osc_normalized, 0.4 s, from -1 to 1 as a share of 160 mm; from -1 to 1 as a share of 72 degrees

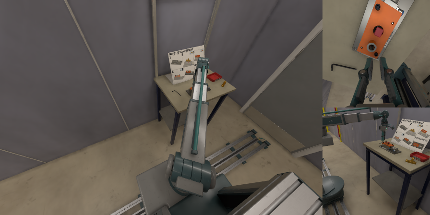R 570 -450 940, 0 -1 -100, -88 -48 0, 15. Base. Camera 24 137 1558, 58 -27 -77, -43 -90 0

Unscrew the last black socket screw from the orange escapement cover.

[0.020, 0.010, -0.108, 0.005, 0.001, -0.408, 0.68, 0.000, 0.000, 0.000]
